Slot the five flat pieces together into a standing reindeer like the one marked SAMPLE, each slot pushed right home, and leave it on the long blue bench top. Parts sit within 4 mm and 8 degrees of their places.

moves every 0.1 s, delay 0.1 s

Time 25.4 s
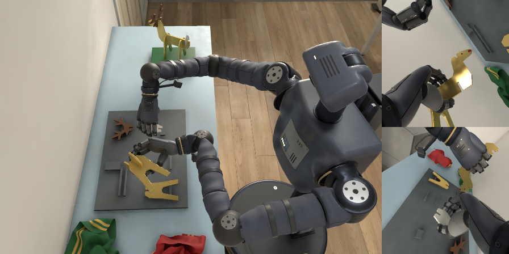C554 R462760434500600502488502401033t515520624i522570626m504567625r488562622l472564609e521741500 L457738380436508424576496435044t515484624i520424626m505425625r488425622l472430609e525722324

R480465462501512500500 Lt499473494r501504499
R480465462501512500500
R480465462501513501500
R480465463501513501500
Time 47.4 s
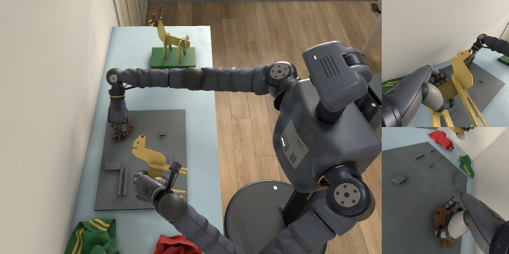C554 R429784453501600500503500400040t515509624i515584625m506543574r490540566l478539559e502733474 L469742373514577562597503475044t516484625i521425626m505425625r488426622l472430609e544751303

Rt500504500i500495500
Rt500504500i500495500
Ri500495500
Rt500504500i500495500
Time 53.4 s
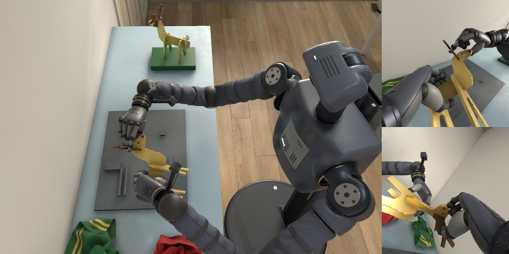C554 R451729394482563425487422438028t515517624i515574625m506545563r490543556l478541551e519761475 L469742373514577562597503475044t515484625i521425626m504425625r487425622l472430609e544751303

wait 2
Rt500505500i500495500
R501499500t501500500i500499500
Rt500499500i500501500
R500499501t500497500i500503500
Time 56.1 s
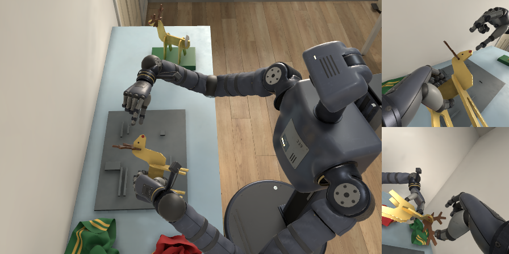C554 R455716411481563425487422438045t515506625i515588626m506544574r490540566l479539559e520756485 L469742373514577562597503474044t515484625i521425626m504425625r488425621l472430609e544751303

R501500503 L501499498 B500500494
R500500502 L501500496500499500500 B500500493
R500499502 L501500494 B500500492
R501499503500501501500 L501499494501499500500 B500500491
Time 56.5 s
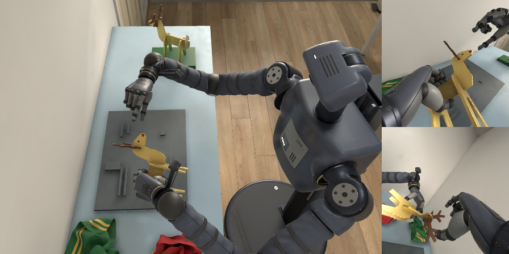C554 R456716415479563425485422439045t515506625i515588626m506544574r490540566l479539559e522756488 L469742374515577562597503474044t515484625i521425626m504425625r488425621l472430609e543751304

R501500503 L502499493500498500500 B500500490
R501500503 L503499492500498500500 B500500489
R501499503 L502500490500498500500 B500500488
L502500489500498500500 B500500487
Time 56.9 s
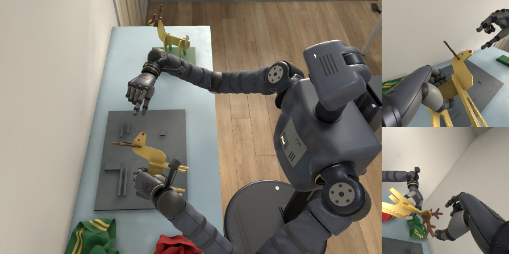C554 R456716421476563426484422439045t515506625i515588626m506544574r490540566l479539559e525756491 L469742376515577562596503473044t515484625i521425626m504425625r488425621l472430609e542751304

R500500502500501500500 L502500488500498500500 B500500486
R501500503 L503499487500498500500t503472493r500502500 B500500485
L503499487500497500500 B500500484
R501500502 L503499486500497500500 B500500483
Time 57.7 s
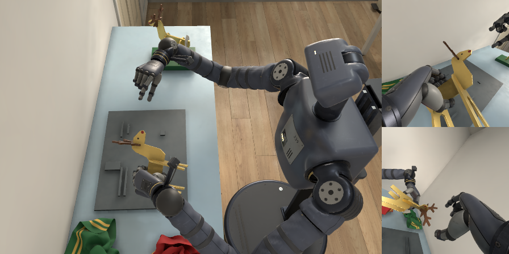C554 R460716438468563429477422441045t515506625i515588626m506544574r490540566l479539559e536756499 L468742377516577562596503472044t517484624i521425626m504425625r488425622l472430609e538753303

R501499502 L504499482500496500500 B500500479
L504500481500497500500 B500500479
R500500501 L504500480500496500500 B500500479
R500500501 L504500479500496500500t500473494r500503500 B500500478
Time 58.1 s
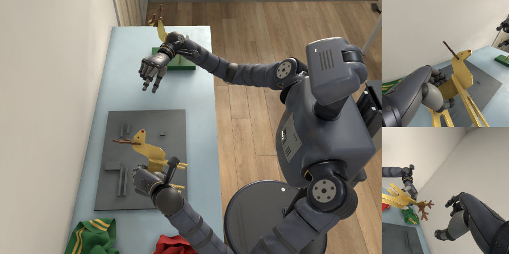C554 R463716448463563431473422443045t515506625i515588626m506544574r490540566l479539559e543756504 L468742378516577562596503471044t517484624i521425626m504425625r488425622l472430609e536754302

R501500501 L504500479500496499500 B500500477
R501500502 L504499479500496500500 B500500476
R501500502500501500500 L504500479500496500500 B500500476
L504499478500495500500 B500500476
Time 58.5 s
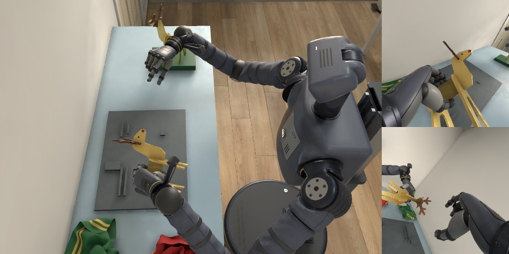C554 R467716458458563434469422445045t515506625i515588626m506544574r490540566l479539559e550756509 L468742379516577562596503471044t516484624i521425626m504425625r488425622l472430609e534754301

L504499476500495500500 B500500476
L504499476500495500500 B500500476
R501500500 L504500477500496500500 B500500475
R501500501 L505500477500496500500 B500500475
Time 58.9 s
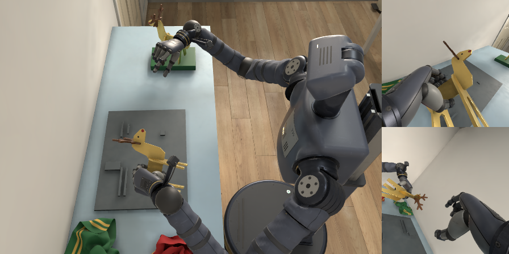C554 R472716469453563438465422448045t515506625i515588626m506544574r490540566l479539559e559756513 L468742379516577562596503471044t516484624i521425626m504425625r488425622l472430609e533754299

L505500476500495500500 B500500475
L505499476500495500500 B500500475
L504499476500495499500 B500500475
L504500476500495499500 B500500475
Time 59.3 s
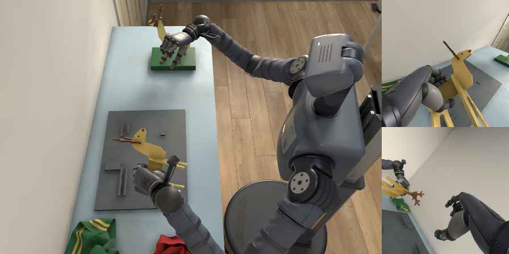C554 R478716479448563442461422451045t515506625i515588626m506544574r490540566l479539559e568756516 L468742379516577562596503471044t516484624i521425626m504425625r488425622l472430609e532754297

L504500476500495500500 B500500475
L505500476500496500500 B500500475
L505499475500496500500 B500500475
L504499476500495500500 B500500476
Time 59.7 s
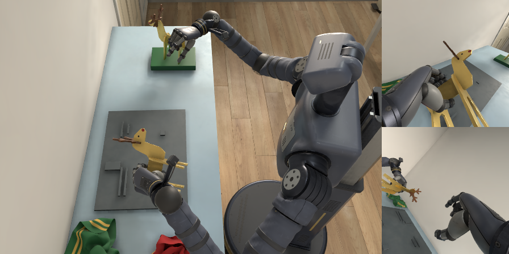C554 R484716489444563446457422454045t515506625i515588626m506544574r490540566l479539559e577756519 L468742379517577562595503470044t516484624i521425626m504425625r488425622l472430609e531752296

L504500476500495500500 B500500476
L504500476500495500500 B499500476
L505499477500495500500 B499500476
R500499499 L505499477500496500500 B500500477
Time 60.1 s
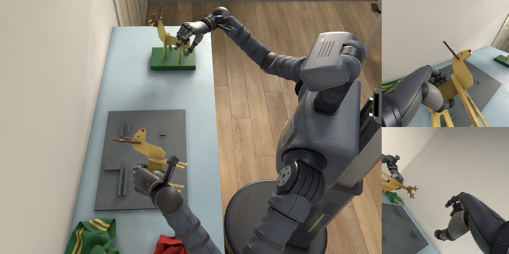C554 R491716498440563450454422457045t515506625i515588626m506544574r490540566l479539559e586756521 L468742379516577562596503471044t516484624i521425626m504425625r488425622l472430609e531750293

R499499499 L504500478500496500500 B501500478
R498500499 L503500478500496500500 B500500479
R498500499 L504500478500496500500 B500500479
R500500498500499500500 L505499479500496500500 B500500479
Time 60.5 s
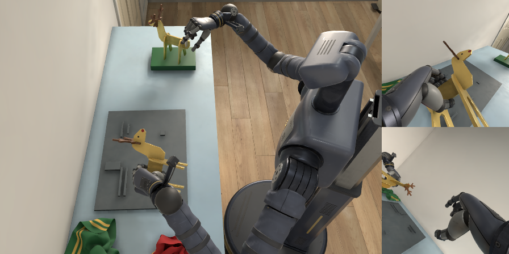C554 R497716505437563454451422460045t515506625i515588626m506544574r490540566l479539559e594756522 L468742379516576562596503471044t516484624i521425626m504425625r488425622l472430609e532749292

L504499480500496500500 B500500480
R499500499 L503500481500496500500 B500500481
L503500481499496499500 B500500482
R499500499 L504500481499496499500 B500500482
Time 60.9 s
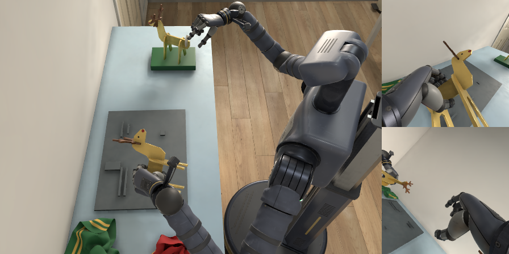C554 R504716511435563457449422463045t515506625i515588626m506544574r490540566l479539559e601756523 L468742378516576562596503471044t516484624i521425626m504425625r488425622l472430609e532751294

R499500499 L504500482500496500500e514504495 B500500483
R499500499 L503500483500497500500e513504496 B500500484
R498500498500499500500 L503499484500497500500e512504497 B500500485
R498500498 L503499484500497500500 B500500486
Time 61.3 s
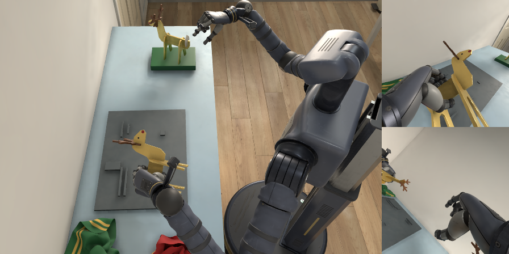C554 R509716515433563461448422465045t515506625i515588626m506544574r490540566l479539559e607756523 L468742378516577562596503472044t516484624i521425626m504425625r488425622l472430609e533753296

R498500499 L503500485500497500500 B500500487
R499500499 L502500486500497500500 B500500488
R499500498 L502500488 B500500489
R498500498500499500500 L502500489500498500500 B500500490
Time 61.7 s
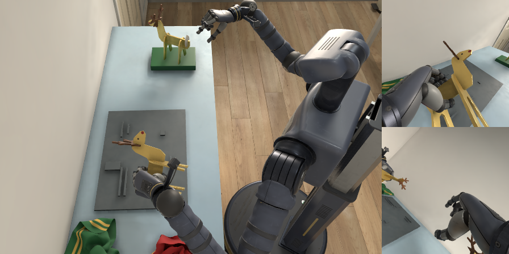C554 R513716519432563463447422467045t515506625i515588626m506544574r490540566l479539559e611756523 L468742377515576563596503473044t516484624i521425626m504425625r488425622l472430609e533755298

R498499499 L502500489500497500500t499473493i499516496m500507498r500504499 B500500491
R498499499 L502500490 B500500492
R498500498 L502499491499499500500 B500500493
R498500498 L502499492500498500500 B500500494
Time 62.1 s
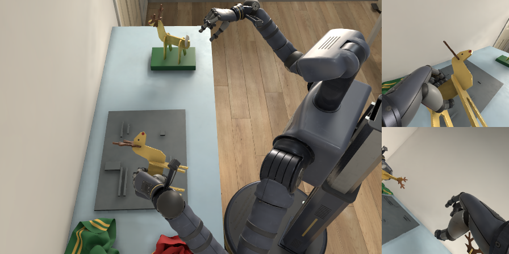C554 R515716520431563464446422468045t515506625i515588626m506544574r490540566l479539559e613756522 L468742376515577563596503473044t514484624i520425625m504425625r488426622l472430609e534757300

R498500498500499500500 L502500493 B500500496
R498499498 L501500494500499500500t502472494i500515497r501503500 B500500497
R498500498 L501499495 B500500498
R498500499 L501499497500499500500
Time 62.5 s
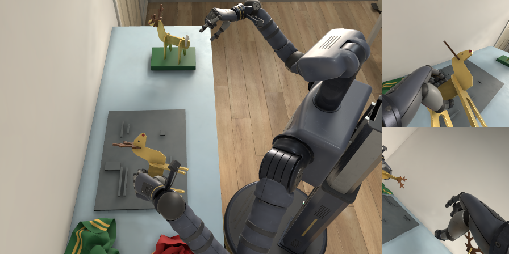C554 R515716521431563464446422468045t515506625i515588626m506544574r490540566l479539559e614756522 L469742375515577563596503474044t514484624i520425625m504425625r488425622l472430609e535759301

R498500499 L501499498
L500500498
R499500499500499500500 L500500498
hold
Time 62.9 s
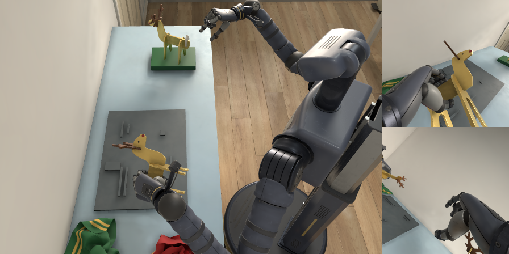C554 R515716520431563464446422468045t515506625i515588626m506544574r490540566l479539559e614756522 L469742374514577563597503474044t514484624i520425625m504425625r488425622l472430609e535759302

hold
hold
R506497507499498499500t500494500i500506500 L501498509499500501500
R511495513498496499500t500489500i500512500 L501497520498500502500t503472494r500504499
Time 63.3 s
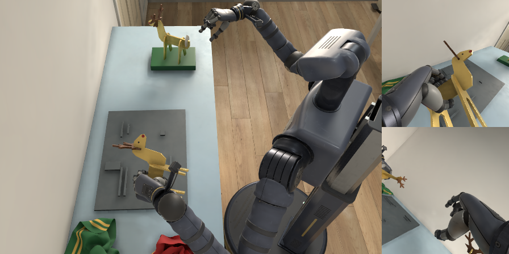C554 R515716520432563463446422468045t515505625i515588626m506544574r490540566l479539559e613756522 L469742374514577563597503474044t514484624i520425625m504425625r488425622l472430609e535759302

R514494518497495499500 L501494533496499503500
R515494520497495498500 L502492544494499504500
R511495514498497498500 L502492548494499505500
R506497507 L502492548495499505500e460449496
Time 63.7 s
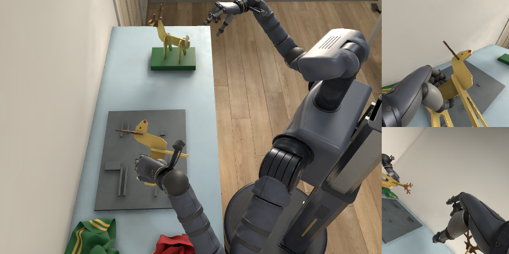C554 R521713528436563456446422467062t515495625i515600625m506544574r490540566l479539559e613752524 L469740389510582557597506475044t515484624i520425625m504425625r488426622l472430609e526751300

R502499502499499500500 L503493539496500504500e465442497
L502495528497500503500
L501496521498499502500e480465505
L500496518498499502500e481489513
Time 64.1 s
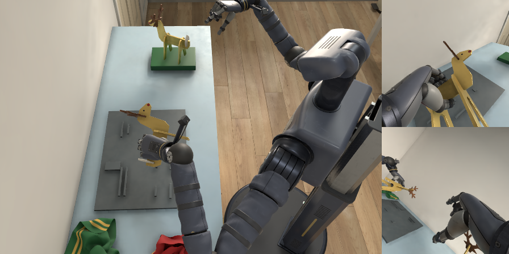C554 R522713529436562455447422468062t515495625i515600625m506544574r490540566l479539559e613751525 L470738405505586551596509475044t516484624i520425625m504425625r488426622l472430609e512730299

L500496518498499502500e480513523
L501497522498499502500
L501497535497499503500
L502497549494499505500
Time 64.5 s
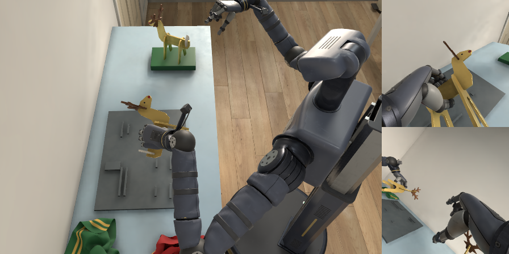C554 R522713528436562455447422467062t515495625i515600625m506544574r490540566l479539559e613751525 L470737413502587548596511476044t516484624i520425625m504425625r488426622l472430609e503732309

L503498557493499506500
R500500501500500500500 L504501558493499506500
L504504556493498506500
R501499499 L504507555493498506500
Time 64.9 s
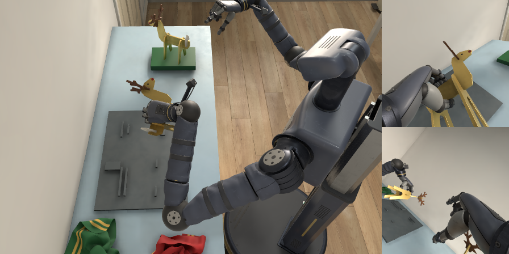C554 R522713529436563455446422467062t515495625i515600625m506544574r490540566l479539559e613751525 L471737438494592539596516476044t516484624i520425625m504425625r488426622l472430609e489741341

L504511554493498506500
L504514554493498506500e500496557
L503517553493498506500e504495554
L503520551493498506500e508496551
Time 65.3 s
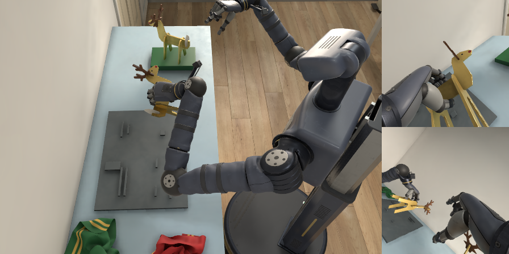C554 R522713529436563455446422467062t515495625i515600625m506544574r490540566l479539559e613751525 L472742461485595528595522477044t516484624i520425625m504425625r488426622l472430609e486740369

L503523550493497505500e512498549
L503524550494497505500e515497548
L503526550494498505500
L503526549494498505500
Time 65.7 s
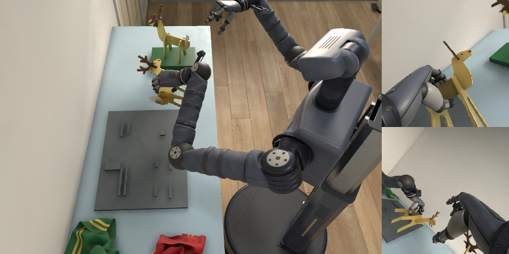C554 R522713529436563455446422467062t515495625i515600625m506544574r490540566l479539559e613751525 L473752483476596516594527478044t516484624i520425625m504425625r488426622l472430609e491738391

L502525543494498505500
L502522535496498504500e520491535
L501520521498498502500e511490520
L499517508e502493506
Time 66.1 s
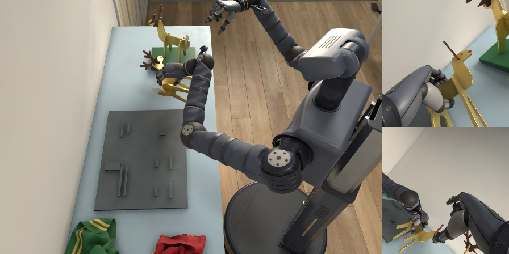C554 R522713529436563455446422467062t515495625i515600625m506544574r490540566l479539559e613751525 L474762500469595507592532478044t516484624i520425625m504425625r488426622l472430609e501736409

L498511500e498498499
L499504498e498499498
hold
hold
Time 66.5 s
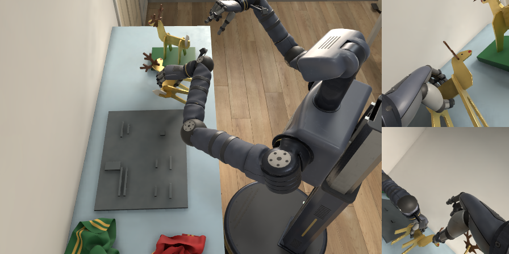C554 R522713528436563455446422467062t515495625i515600625m506544574r490540566l479539559e613751525 L474766501469595507592532479044t516484624i520425625m504425625r488426622l472430609e501734411

L500500500
hold
hold
hold
L500504500500501500500
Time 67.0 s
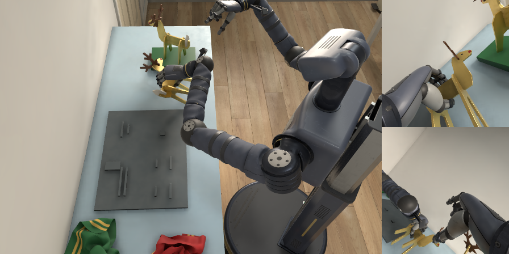C554 R522713529436563455446422467062t515495625i515600625m506544574r490540566l479539559e613751525 L473766501469595507593531479044t516484624i520425625m504425625r488426622l472430609e501734411

L500508499500502500500
L500509499501502500500
L500506499501502500500
L503502499501502503500t500472493
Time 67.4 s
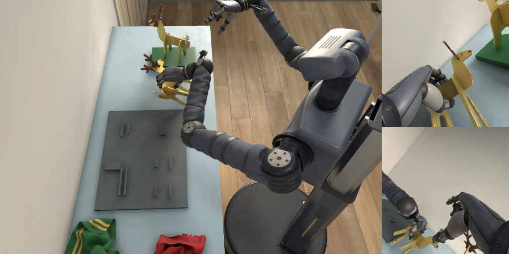C554 R522713529436563455447422467062t515495625i515600625m506544574r490540566l479539559e613751525 L473768501470595508592531477044t516484624i520425625m504425625r488426622l472430609e501735410

L506498499501501506500
L509495498502500509500
L511492498503500512500
L513492497503500515500
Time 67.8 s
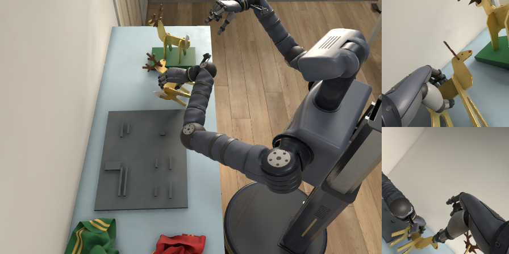C554 R522713529436563455447422467062t515495625i515600625m506544574r490540566l479539559e613751525 L475768500462592511589539476044t515484624i520425625m504425625r488426622l472430609e501737409

L515492496503500517500
L517493496504500517500
L518494497504500517500
L517495497503500517500
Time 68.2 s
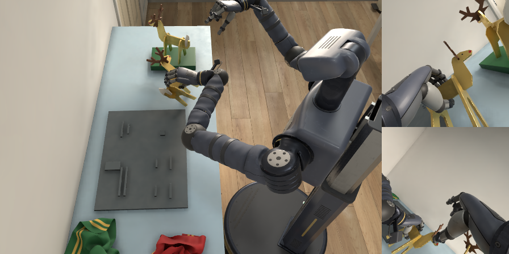C554 R522713529436563455447422467062t515495625i515600625m506544574r490540566l479539559e613751525 L481764499441580515577561479044t515484624i520425625m504425625r488426622l472430609e502738409

L518496497503500517500e510511505
L517497496504500517500e512517503
L518499496504500517500e513519502
L518500496504500518500e514518502
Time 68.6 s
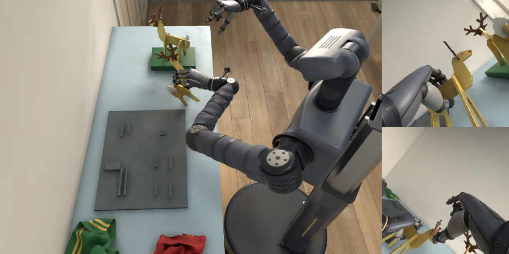C554 R522713529436563455447422467062t515495625i515600625m506544574r490540566l479539559e613751525 L488762498423561519558579482044t515484624i520425625m504425625r488426622l472430609e506743411

L517502496503500518500e514518502
L517503496503500517500e514517501
L517504496504500517500e516518501
L517505496504500517500e517517501
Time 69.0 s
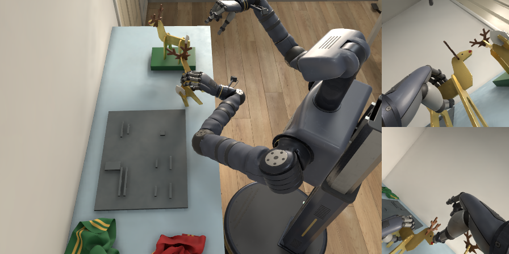C554 R522713529436563455447422467062t515495625i515600625m506544574r490540566l479539559e613751525 L495761496410538522536592487044t515484624i520425625m504425625r488425622l472430609e512750412

L517506497504500517500e517517501
L515507497503500516500e516516500
L513507497503500514500t502472494r500503499e515515499
L510505498503500511500e513511499
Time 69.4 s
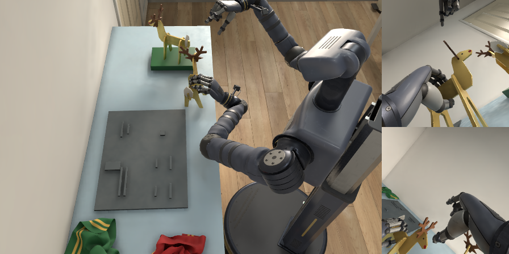C554 R522713529436563455447422467062t515495625i515600625m506544574r490540566l479539559e613751525 L502763495403513523511599492044t515484624i520425625m504425625r488425622l472430609e519758412

L507504498502500508500e510508499
hold
L501501500500500501500
hold
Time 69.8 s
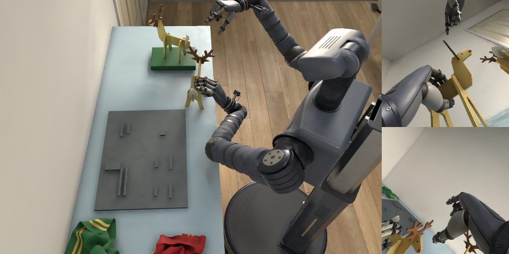C554 R522713529436563455447422467062t515495625i515600625m506544574r490540566l479539559e613751525 L505764494403500523499600495044t515484624i520425625m504425625r488425621l472429609e523761411

hold
hold
hold
hold
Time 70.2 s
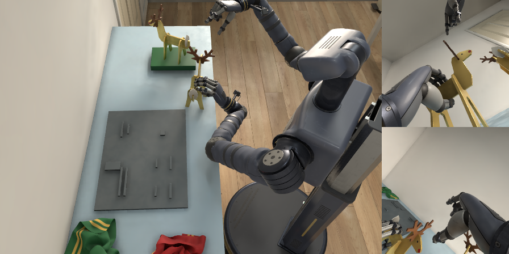C554 R522713529436563455447422467062t515495625i515600625m506544574r490540566l479539559e613751525 L505764494403500523499600495044t515484624i520425625m504425625r488425621l472429609e523761412

hold
Lt501475495i500514497r500502500
Lt500489498i500507499m500503499r500501500
Lt500501500i500499500m500499500r500499500l500499500
Lt500502500i500498500m500498500r500498500l500498500
Lt500503500i500497500m500497500r500497500l500497500
Lt500503500i500497500m500496500r500496500l500496500
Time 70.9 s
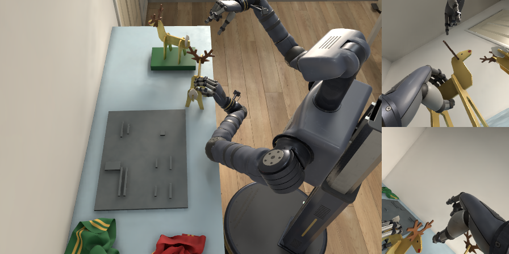C554 R522713529436563455447422467062t515495625i515600625m506544574r490540566l479539559e613751525 L505764494403500523499600495048t515486624i520423626m504423625r488424622l472428609e523761412

Lt500508500i500491500m500491500r500491500l500485500
Lt500513500i500487500m500487500r500485500l500480498
Lt500510500m500489500
hold
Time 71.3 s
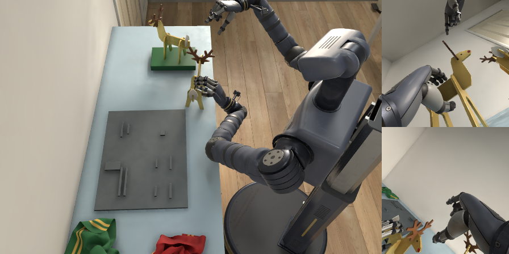C554 R522713529436563455447422467062t515495625i515600625m506544574r490540566l479539559e613751525 L505764494403500523499600495065t515494625i521414626m504414626r488414622l472414609e523761412

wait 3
Lt500499500
hold
L505500498
L513500496e507509495
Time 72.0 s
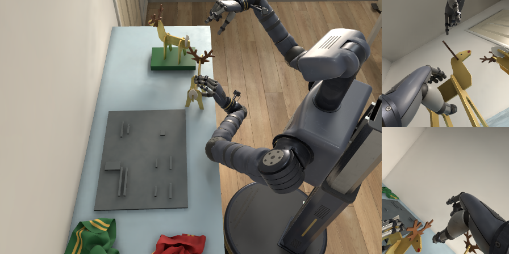C554 R522713529436563455447422467062t515495625i515600625m506544574r490540566l479539559e613751525 L505764494403500523499600495076t515499624i521408626m504408625r488407622l472406607e523761412

L525500494e515518491
L535500492e522523490
L538494491e522520490
L533488491e513509496
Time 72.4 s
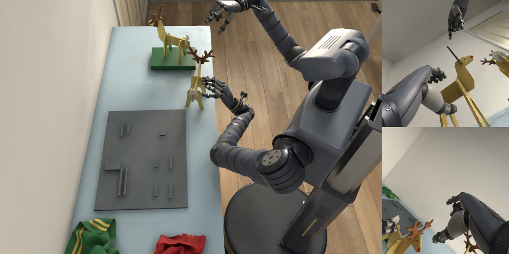C554 R522713529436563455447422467062t515495625i515600625m506544574r490540566l479539559e613751525 L515764492403500523499600494076t515499624i521408626m504408625r488407622l472406607e529768409

L524486494e503500502
L515487496e500497504
L507491498
hold
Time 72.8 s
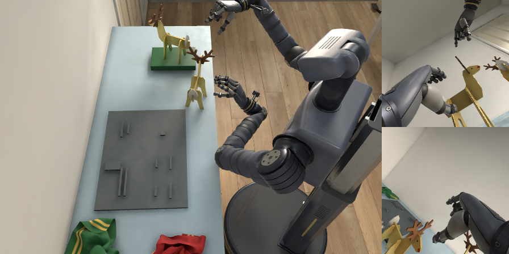C554 R522713529436563455447422467062t515495625i515600625m506544574r490540566l479539559e613751525 L527759489403500523499600495076t515499624i521408626m504408625r488407622l472406607e532770408

L501500500
hold
L500500500
hold
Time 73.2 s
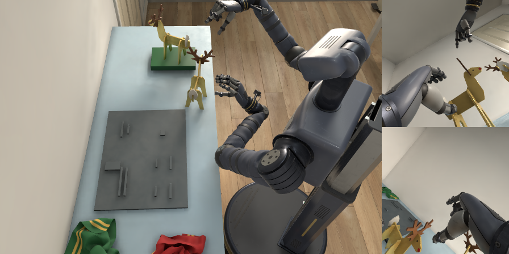C554 R522713529436563455447422467062t515495625i515600625m506544574r490540566l479539559e613751525 L527758489403500523499600495076t515499624i521408626m504408625r488407622l472406607e533769408

hold
hold
hold
hold
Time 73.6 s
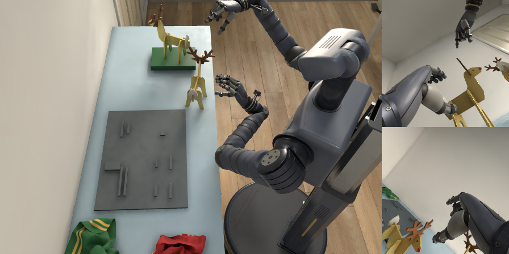C554 R522713529436563455447422467062t515495625i515600625m506544574r490540566l479539559e613751525 L527758489403500523499600495076t515499624i521408626m504408625r488407622l472406607e532769408

hold
hold
hold
hold
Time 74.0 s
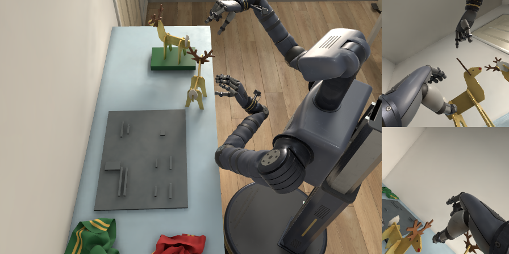C554 R522713529436563455447422467062t515495625i515600625m506544574r490540566l479539559e613751525 L527758489403500523499600495076t515499624i521408626m504408625r488407622l472406607e532769408

done
